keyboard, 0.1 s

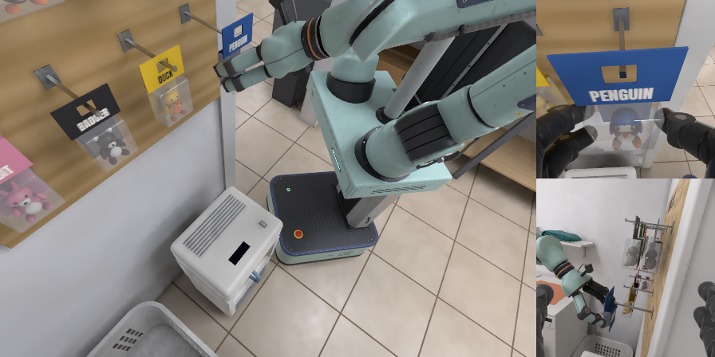R 50 129 732, -42 7 -91, -91 -8 41, 152, tips 0 -92 177, 15 90 178, -15 90 178. L -20 330 481, -64 62 46, 58 0 81, 64, tips 0 43 176, 15 -44 178, -15 -44 178. Camera 1553, 9 84 54, 99 -11 0

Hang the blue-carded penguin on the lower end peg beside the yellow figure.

L> a1 f2 w1 x15
